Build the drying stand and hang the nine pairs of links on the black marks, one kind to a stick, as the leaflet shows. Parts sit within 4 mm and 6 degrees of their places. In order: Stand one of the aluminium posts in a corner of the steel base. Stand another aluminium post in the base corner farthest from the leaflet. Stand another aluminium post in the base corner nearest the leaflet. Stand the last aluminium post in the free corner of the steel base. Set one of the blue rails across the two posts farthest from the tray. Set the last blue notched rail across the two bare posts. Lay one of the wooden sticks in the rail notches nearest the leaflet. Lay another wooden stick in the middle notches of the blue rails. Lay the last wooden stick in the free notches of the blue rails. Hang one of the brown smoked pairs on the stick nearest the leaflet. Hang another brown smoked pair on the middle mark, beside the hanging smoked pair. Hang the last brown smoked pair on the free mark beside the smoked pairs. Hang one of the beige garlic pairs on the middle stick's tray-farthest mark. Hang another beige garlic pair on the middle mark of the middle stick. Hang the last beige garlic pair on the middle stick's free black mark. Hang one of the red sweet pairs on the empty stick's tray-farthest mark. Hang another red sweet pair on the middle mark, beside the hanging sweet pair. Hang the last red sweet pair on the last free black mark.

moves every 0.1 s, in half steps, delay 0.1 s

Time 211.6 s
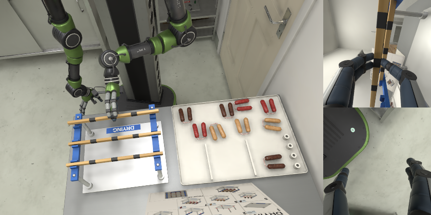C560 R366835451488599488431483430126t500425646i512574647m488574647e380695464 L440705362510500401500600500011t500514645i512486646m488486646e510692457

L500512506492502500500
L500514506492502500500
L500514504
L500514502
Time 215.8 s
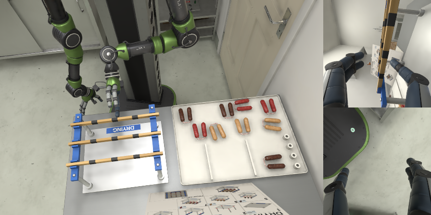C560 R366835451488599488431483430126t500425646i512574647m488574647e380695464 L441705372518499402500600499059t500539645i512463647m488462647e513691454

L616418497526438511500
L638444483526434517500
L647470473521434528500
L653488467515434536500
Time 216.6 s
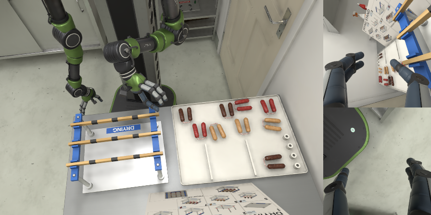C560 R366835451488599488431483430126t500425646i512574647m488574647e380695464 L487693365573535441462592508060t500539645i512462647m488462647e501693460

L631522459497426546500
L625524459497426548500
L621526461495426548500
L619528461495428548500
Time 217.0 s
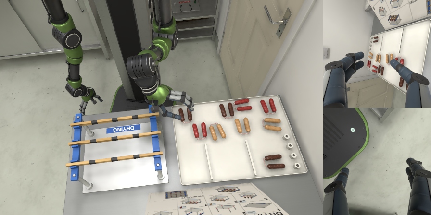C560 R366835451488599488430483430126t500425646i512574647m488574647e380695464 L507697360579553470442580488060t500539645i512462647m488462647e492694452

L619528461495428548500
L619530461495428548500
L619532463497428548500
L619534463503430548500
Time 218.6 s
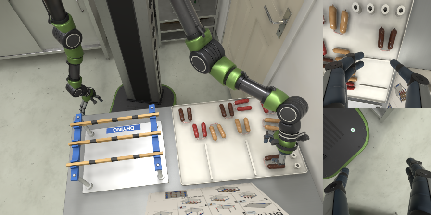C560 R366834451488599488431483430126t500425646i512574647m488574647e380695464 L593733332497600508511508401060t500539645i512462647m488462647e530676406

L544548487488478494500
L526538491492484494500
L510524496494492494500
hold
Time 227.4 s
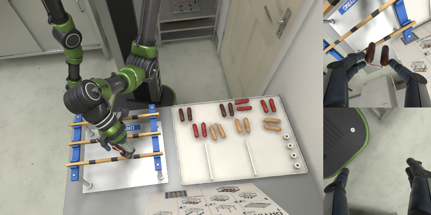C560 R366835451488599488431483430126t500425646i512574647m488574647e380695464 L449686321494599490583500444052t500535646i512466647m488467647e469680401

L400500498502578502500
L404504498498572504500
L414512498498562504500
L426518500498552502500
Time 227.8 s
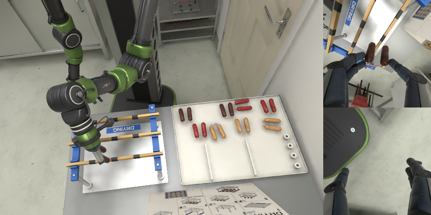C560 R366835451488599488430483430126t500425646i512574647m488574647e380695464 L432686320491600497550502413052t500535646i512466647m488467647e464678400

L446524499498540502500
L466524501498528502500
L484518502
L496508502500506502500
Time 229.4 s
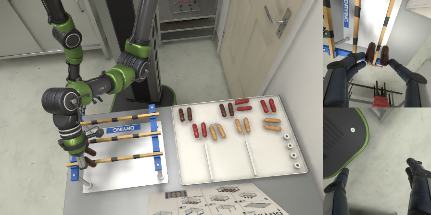C560 R366835451488599488430483430126t500425646i512574647m488574647e380695464 L422691319489599499527502404052t500535646i512466647m488467647e462678401

hold
hold
L504500502500502510500
L508508500502504520500
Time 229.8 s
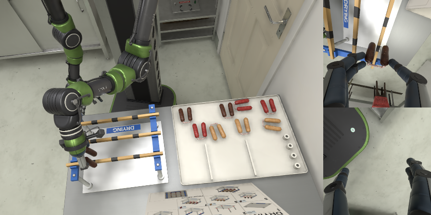C560 R366835451488599488431483430126t500425646i512574647m488574647e380695464 L423691319489599499527502404052t500535646i512466647m488467647e463678401

L510530500505506524500
L510554500504506522500
L508574500502504514500
L504578500500502508500
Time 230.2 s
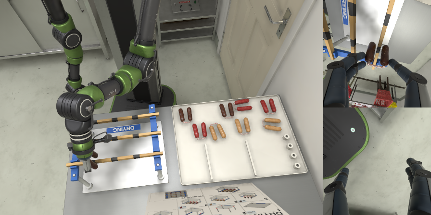C560 R366835451488599488430483430126t500425646i512574647m488574647e380695464 L424697319477597502523507403052t500535646i512466647m488467647e467680403

L502570502
L500554504
L502538504
L502526502
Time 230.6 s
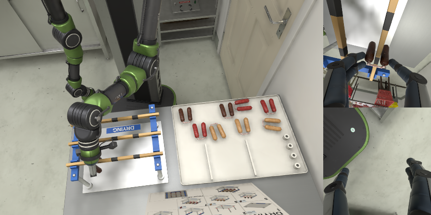C560 R366835451488599488430483430126t500425646i512574647m488574647e380695464 L424709319475597502522508403052t500535646i512466647m488467647e470683407

hold
hold
hold
hold
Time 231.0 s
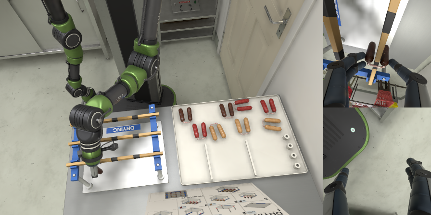C560 R366835451488599488431483430126t500425646i512574647m488574647e380695464 L424712319475597502522508403052t500535646i512466647m488467647e471684408

hold
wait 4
L500498502
L498498502
hold
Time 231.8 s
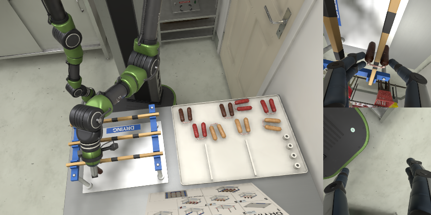C560 R366835451488599488431483430126t500425646i512574647m488574647e380695464 L424712319475597502522508403052t500535646i512466647m488467647e471684408

hold
L500500502
hold
hold
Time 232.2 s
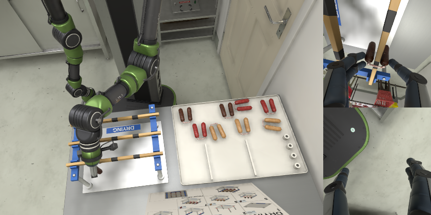C560 R366835451488599488430483430126t500425646i512574647m488574647e380695464 L424712319475597502522508403052t500535646i512466647m488467647e471684408

hold
Lt500499500i500501500
Lt500499500i500500501
Lt500502500i500498500m500498500
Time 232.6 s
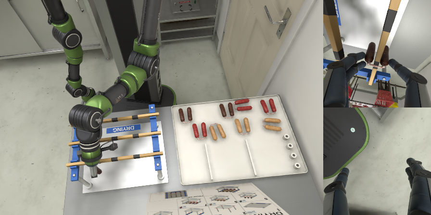C560 R366835451488599488430483430126t500425646i512574647m488574647e380695464 L423712319475597502522508403052t500535646i512465647m488467647e471684408

Lt500503500i500497500m500497500
Lt500504500i500496499m500495500
Li500497500
Li500499500
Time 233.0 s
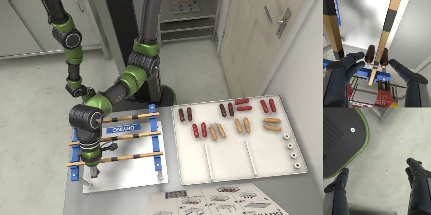C560 R366835451488599488431483430126t500425646i512574647m488574647e380695464 L423712319475597502522508403057t500538646i512463647m488465647e471684408

hold
L500486502
L500464502i500501499
L512436510
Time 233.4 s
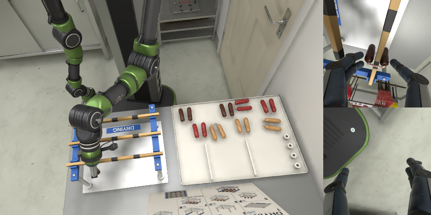C560 R366835451488599488430483430126t500425646i512574647m488574647e380695464 L423712319475597502522508403060t500539646i512461647m488462647e471684408

L531418525
L561420547
L590436570
L612458588
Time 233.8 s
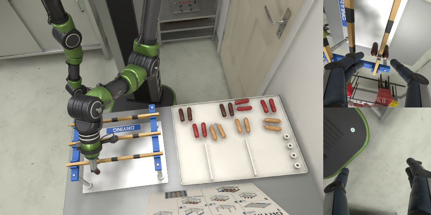C560 R366835451488599488430483430126t500425646i512574647m488574647e380695464 L428700322475597502522507403060t500539646i512462646m488462647e471684408

L622476597
L626492599502494498500
L626502601502484496500
L624512601502466494500
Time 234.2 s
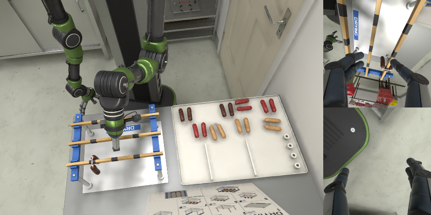C560 R366835451488599488431483430126t500425646i512574647m488574647e380695464 L447694337475597501523507403060t500539646i512462646m488462647e481690419

L622518601502450492500
L622526599504436490500
L620534599506426488500
L616542595508420486500
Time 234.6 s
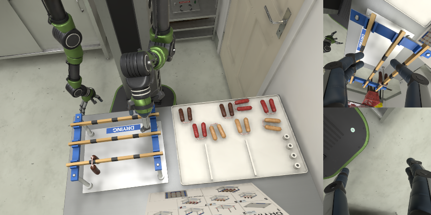C560 R366835451488599488430483430126t500425646i512574647m488574647e380695464 L468697354478598496547507412060t500539646i512462646m488462647e488694438

L612548592508416486500
L608556586510416486500
L604566584510414488500
L598580578512416488500
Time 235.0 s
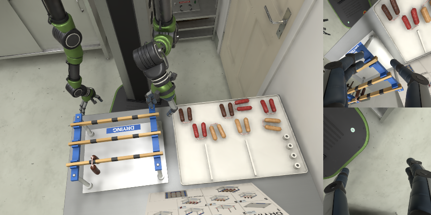C560 R366835451488599488431483430126t500425646i512574647m488574647e380695464 L488704370488599492583505444060t500539646i512462646m488462647e492694456

L594594574512416490500
L581604564512422492500
L565610555512432494500
L547606539510444494500
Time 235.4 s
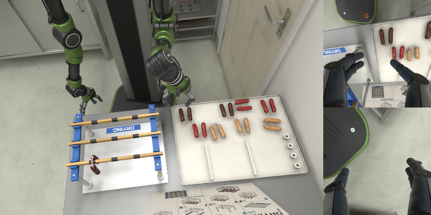C560 R366835451488599488431483430126t500425646i512574647m488574647e380695464 L504719382496600495600503491060t500539646i512462646m488462647e491692468

L531596525508458496500
L518578514506470498500
L508560508504480498500
L504538504502488498500
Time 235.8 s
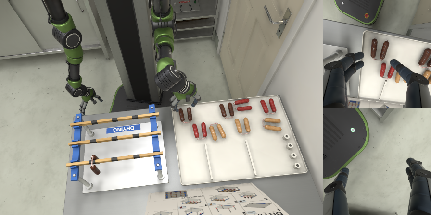C560 R366835451488599488431483430126t500425646i512574647m488574647e380695464 L510735388499600499599501517060t500539646i512462646m488462647e489692470

L500520502
L500506502500498500500
hold
L500500502
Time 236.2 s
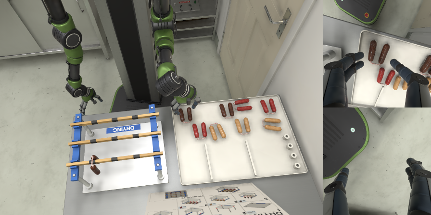C560 R366835451488599488431483430126t500425646i512574647m488574647e380695464 L511741388500600500597500524060t500539646i512462646m488462647e489692470

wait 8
L498500500
hold
hold
hold
L504512490
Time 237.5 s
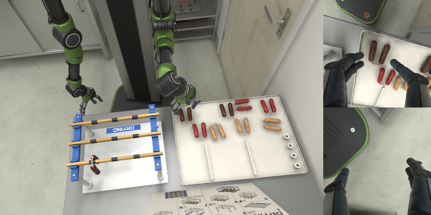C560 R366835451488599488431483430126t500425646i512574647m488574647e380695464 L511742388500600500597500524060t500539646i512462646m488462647e489692469

L508526478500498500500
L509540468
L509546466
L505544476
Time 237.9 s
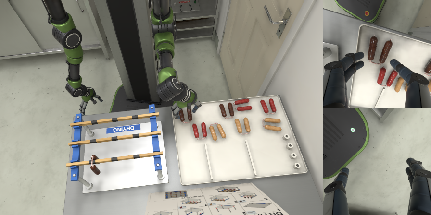C560 R366835451488599488431483430126t500425646i512574647m488574647e380695464 L512746384500600501597500525060t500539646i512462646m488462647e489692466

L504540488498500500500
L502530500
L500524502
hold
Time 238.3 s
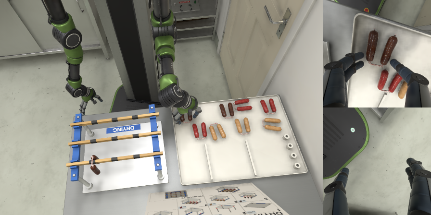C560 R366835451488599488431483430126t500425646i512574647m488574647e380695464 L512753382500600500597500525060t500539646i512462646m488462647e489693463

L500506502
hold
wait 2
Lt500495500i500505500m500505500
hold
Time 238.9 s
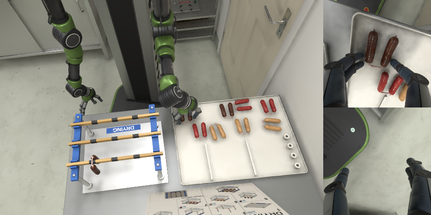C560 R366835451488599488431483430126t500425646i512574647m488574647e380695464 L512754382500600500597500525060t500539646i512462646m488462647e489693463

Lt500495500i500505500m500505500
Lt500499500i500500501m500501500
Lt500498500i500501500
hold
L500474500i500503500m500501500
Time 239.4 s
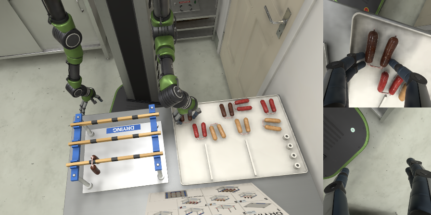C560 R366835451488599488431483430126t500425646i512574647m488574647e380695464 L512754382500600500597500525053t500536646i512465647m488467647e489693463

L500426500
L500380500500502500500
L498352500500508500500t500498499i500503499
L494342498496520498500
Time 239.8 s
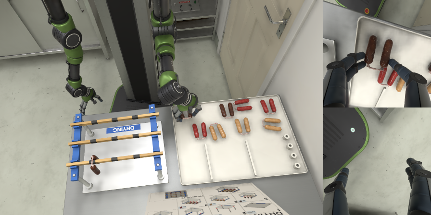C560 R366835451488599488431483430126t500425646i512574647m488574647e380695464 L512744382500600500597500525052t500535646i512465647m488467647e489693463

L486340492492536496500i500502499
L476344483490550494500
L461350469488560490500
L447360455488564490500
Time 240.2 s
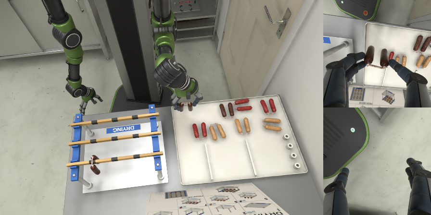C560 R366835451488599488431483430126t500425646i512574647m488574647e380695464 L510717380501600496600499507052t500535645i512465647m488467647e490693461

L431372441488568490500
L416388430490568492500
L404406418492568496500
L396426410496566500500
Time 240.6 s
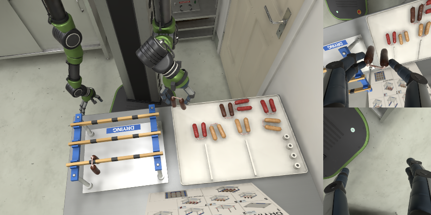C560 R366835451488599488431483430126t500425646i512574647m488574647e380695464 L500695371504599488595492469052t500535645i512465646m488467647e491694450

L390444402502564504500
L386460398508562506500
L384474394514560510500
L382488395516558510500
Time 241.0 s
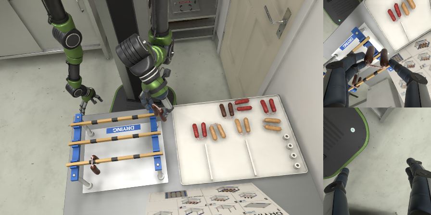C560 R366835451488599488431483430126t500425646i512574647m488574647e380695464 L481684354499599488576493436052t500535645i512465646m488467647e485693429

L382502397510558508500
L386512402504554506500
L394522408500548506500
L408526420498540506500
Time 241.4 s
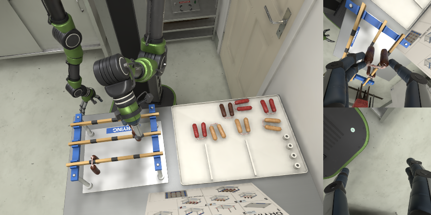C560 R366835451488599488431483430126t500425646i512574647m488574647e380695464 L461683336493600497550501413052t500535645i512465646m488467647e477687412

L425530434498530504500
L443532451498522504500
L461532467498514502500
L480524480498508502500
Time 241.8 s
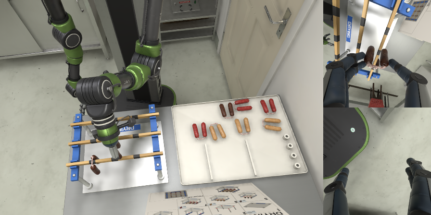C560 R366835451488599488430483430126t500425646i512574647m488574647e380695464 L446688323491600499531502405052t500535645i512465646m488467647e473683405

L492514492498504502500
hold
hold
L502500502
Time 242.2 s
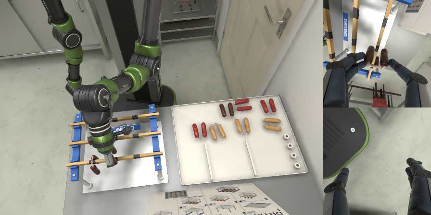C560 R366835451488599488431483430126t500425646i512574647m488574647e380695464 L443691321490599499527502404052t500535645i512465646m488467647e472683405

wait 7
L502498502
hold
hold
L502510504500502508500
L502528506500504514500
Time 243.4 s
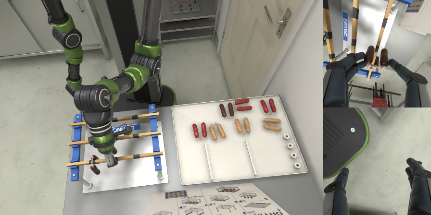C560 R366835451488599488431483430126t500425646i512574647m488574647e380695464 L443691321490599499527502404052t500535645i512465646m488467647e473683405

L504552506500504514500
L502570504
L502576502
L500572502
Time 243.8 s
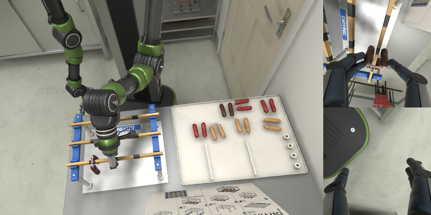C560 R366835451488599488431483430126t500425646i512574647m488574647e380695464 L443699321483599500525504403052t500535645i512465646m488467647e476685409

L500556502
L500544502
L502528502
L502520502
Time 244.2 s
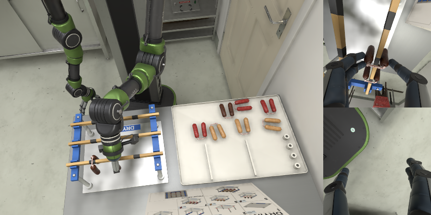C560 R366835451488599488430483430126t500425646i512574647m488574647e380695464 L443710321483598500525504403052t500535645i512465646m488467647e477687413

hold
L500504502
L500500502
hold
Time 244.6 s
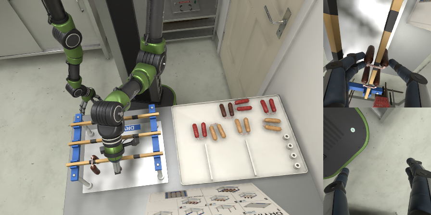C560 R366835451488599488431483430126t500425646i512574647m488574647e380695464 L443713321483598499525504403052t500535645i512465646m488467647e478688414

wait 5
Lt500499500i500501500
Lt500500499i500501500
Lt500502500i500498500m500498500
Lt500503500i500497500m500497500
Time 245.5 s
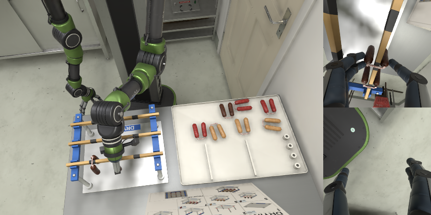C560 R366835451488599488431483430126t500425646i512574647m488574647e380695464 L443713321483598499525504403052t500535645i512465647m488467647e478688414

Lt500503500i500496500m500496500
Li500498500m500495500
Lt500502500m500497500
hold
